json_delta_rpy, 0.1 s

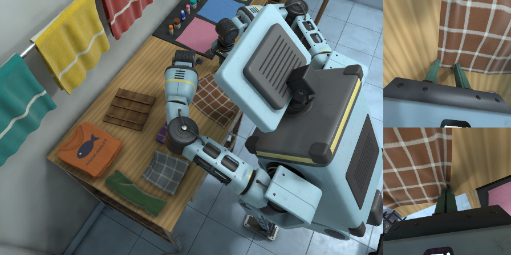R 513 -234 814, 0 -1 -100, 98 -19 0, 2. L 576 -27 814, 0 0 -100, -92 39 0, 35. Base. Camera 180 563 1811, 26 -40 -88, -86 -51 -2

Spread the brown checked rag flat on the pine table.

{"right": {"grip": 0.04}, "left": {"position": {"x": -2.1, "y": 0.7, "z": 0.0}, "grip": 0.29}}
